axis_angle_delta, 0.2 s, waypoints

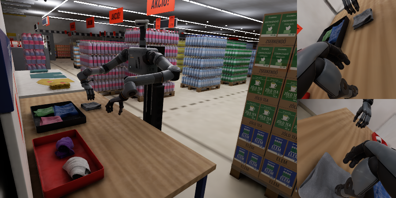R 539 -66 89, 0 16 -99, 0 99 16, 53, tips 17 12 124, 27 82 125, 6 82 124, -16 83 121. L 514 344 95, 6 -12 -99, -48 87 -13, 52, tips 17 -13 124, 27 -81 125, 6 -81 125, -16 -81 121. Base. Camera 1034 1365 537, -59 -75 -29, -79 61 4

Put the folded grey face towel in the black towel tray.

right position: 0.0 -2.0 -0.5; rotation: 0.43 0.91 0.00 0.5; gripper: 5.4; thumb: 0.0 -0.1 0.0; index: 0.0 0.1 0.0; middle: 0.0 -0.1 0.0; ring: 0.0 0.0 0.0
left position: 0.0 0.0 0.0; gripper: 5.2; thumb: 0.0 -0.1 0.0; index: 0.0 0.0 0.0; middle: 0.0 0.1 0.0; ring: 0.0 0.0 0.0
base: 0.0 0.0 0.0
